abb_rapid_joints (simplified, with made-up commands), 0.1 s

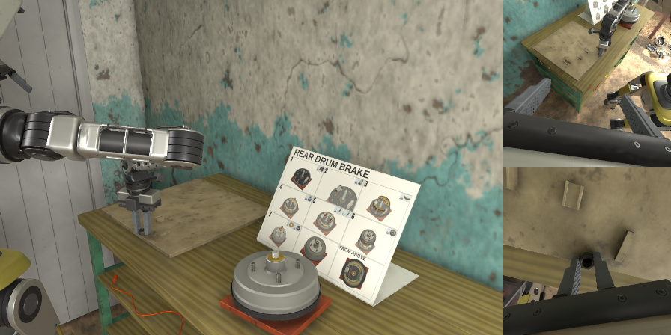R joints 56 81 -85 130 -113 72 61, 284 -309 26, 0 0 -100, -15 -99 0, 21. L joints 79 48 -44 99 123 -90 138, 411 123 389, -7 -77 -64, -98 16 -9, 110. Torso joints 453. Base. Camera -825 -841 631, 93 17 -34, 18 -98 -2
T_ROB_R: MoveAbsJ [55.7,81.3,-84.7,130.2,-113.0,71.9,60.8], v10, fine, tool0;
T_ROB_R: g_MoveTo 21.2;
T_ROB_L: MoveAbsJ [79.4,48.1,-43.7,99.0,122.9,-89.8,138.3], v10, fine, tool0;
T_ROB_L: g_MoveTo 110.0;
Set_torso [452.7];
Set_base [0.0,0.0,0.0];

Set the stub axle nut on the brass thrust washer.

T_ROB_R: MoveAbsJ [56.0,81.6,-84.4,130.6,-112.5,72.3,60.7], v20, fine, tool0;
T_ROB_R: g_MoveTo 0.0;
